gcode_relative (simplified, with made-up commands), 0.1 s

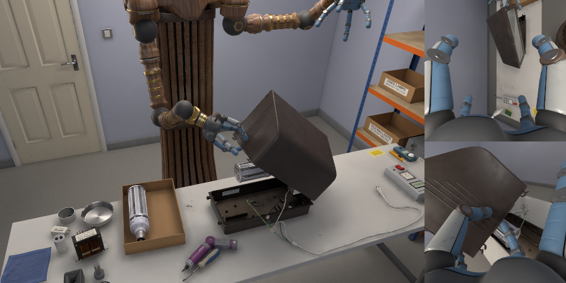R 733 40 409, 50 76 -42, 0 -48 -88, 29, tips 0 -23 178, 146 0 157, 0 26 179, -146 0 157. L 523 596 808, 51 -51 -69, -78 -61 -13, 195, tips 0 110 179, 110 0 179, 0 -110 179, -110 0 179. Camera 1811 -452 1197, -79 26 -55, 31 95 1

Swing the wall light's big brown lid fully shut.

T1 G91 G1 X0.1 Y-7.0 Z-7.5 A1.2 B0.1 C0.1 S41.9
T1 M100 (thumb) 0.0 -2.3 0.3
T1 M100 (middle) 0.0 1.4 0.0
T2 G91 G1 X-0.1 Y0.1 Z0.0
